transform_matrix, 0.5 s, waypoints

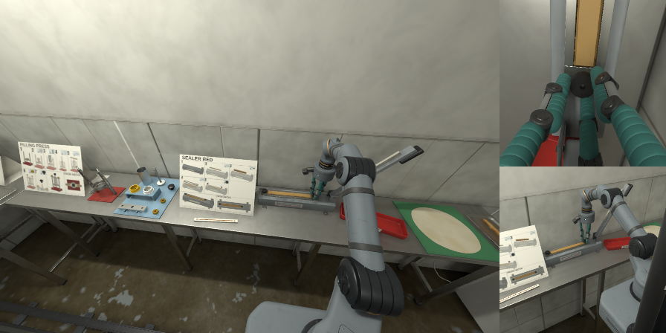R 678 -96 91, 0 0 -100, 68 74 0, 28. Camera 25 180 775, 77 10 -63, 13 -99 0
matrix: -0.736 0.677 -0.002 0.678 0.677 0.736 -0.004 -0.096 -0.001 -0.005 -1.000 0.091; gripper: 0.028

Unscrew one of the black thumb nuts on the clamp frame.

matrix: -0.914 -0.407 -0.002 0.678 -0.407 0.914 -0.003 -0.096 0.003 -0.002 -1.000 0.091; gripper: 0.022
